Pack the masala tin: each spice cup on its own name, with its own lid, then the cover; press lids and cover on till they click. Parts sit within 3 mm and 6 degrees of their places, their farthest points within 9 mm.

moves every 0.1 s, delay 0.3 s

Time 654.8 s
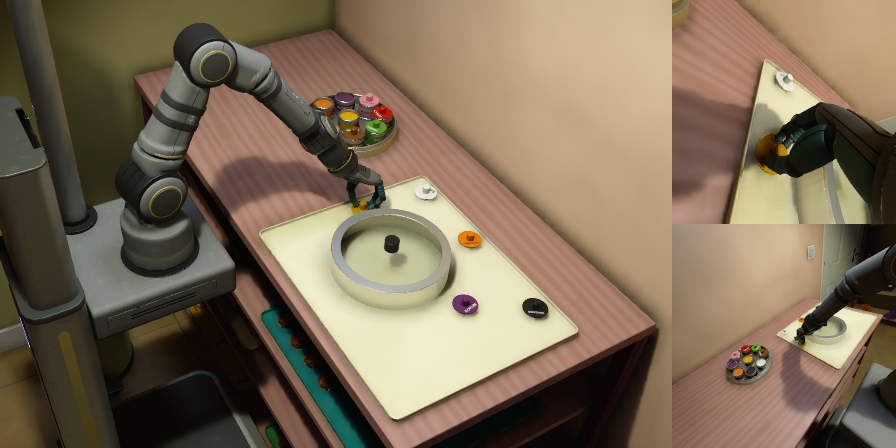C542 R532776572500600499600500507018t513523604i518555605m504553605e457672543

Rt500499500i500495500m499500500
Ri500495500
R501500499i500494500m500501500
R501493499i500494500
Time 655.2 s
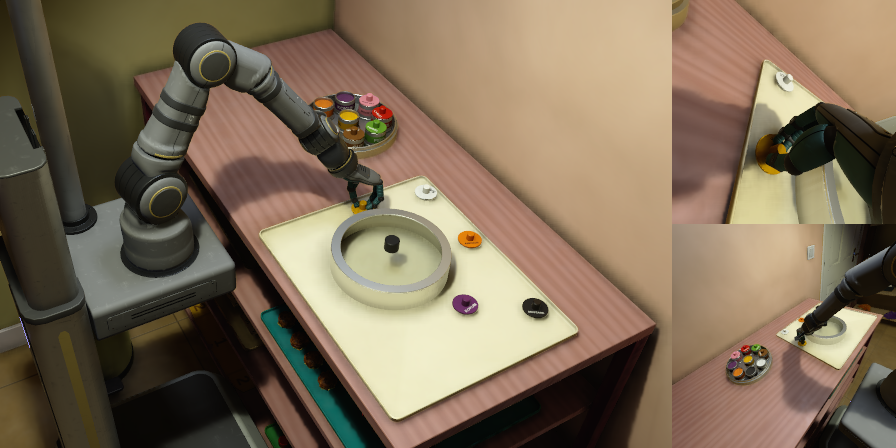C542 R532776572500600499600500507012t513525605i518550605m504549606e457672543

R500483501t500503500i500497499m500499500
R500470508t501509498i500496498m500497499
R499462517
R496463532
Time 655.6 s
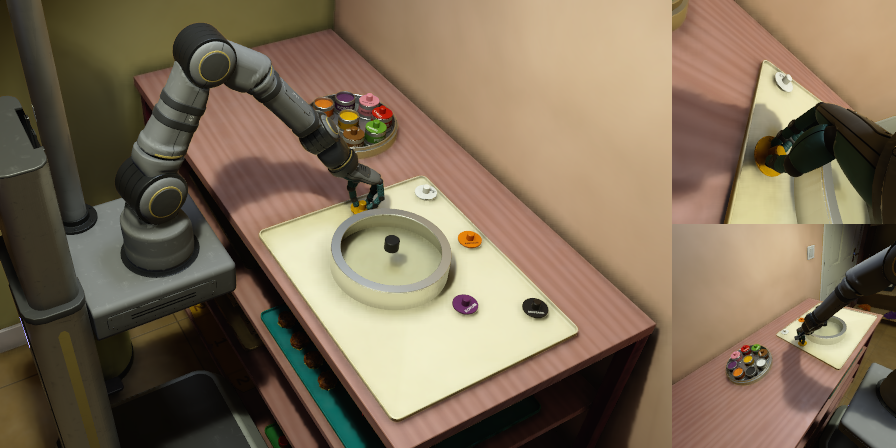C542 R532774572500600499600500506012t513523605i518546606m503550605e457672543

R494468545i499495498m500497499
R492478556t501508498i499494498
R492486560t501509498i499493498
R492493562t501510498
